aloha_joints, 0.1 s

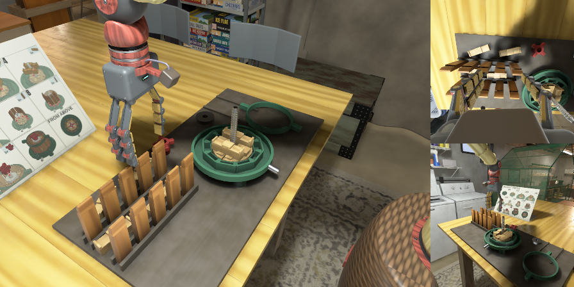R joints -24 20 19 78 0 62 10, 617 261 162, 0 0 -100, 23 -97 0, 95. Torso joints 276. Camera 196 548 558, 49 -60 -63, -76 -64 2
[-0.415, 0.357, 0.336, 1.361, 0.003, 1.087, 0.182, 0.72, 0.276]

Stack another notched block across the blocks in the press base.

[-0.373, 0.442, 0.305, 1.264, 0.002, 1.130, 0.043, 0.72, 0.275]
